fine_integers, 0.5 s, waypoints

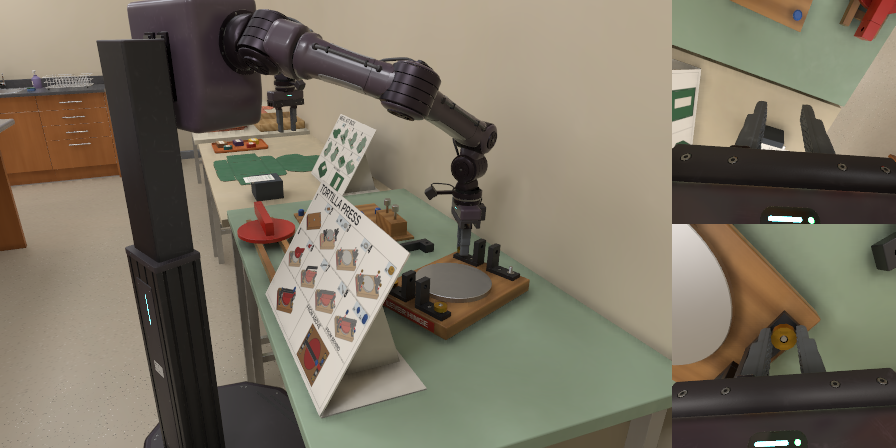R 449 -474 883, 0 0 -100, 72 70 0, 25. L 465 217 1099, -1 1 -100, -98 19 1, 35. Base. Camera -552 -1057 1396, 65 67 -37, 71 -70 -2
44898,-47401,88300,12232,28933,-21,2536,46453,21694,109934,20024,-24190,-124,3539,0,0,0

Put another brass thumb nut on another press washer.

44741,-47394,88460,12182,28972,-24,3536,46413,21697,109947,19986,-24207,-90,3539,-7,10,1
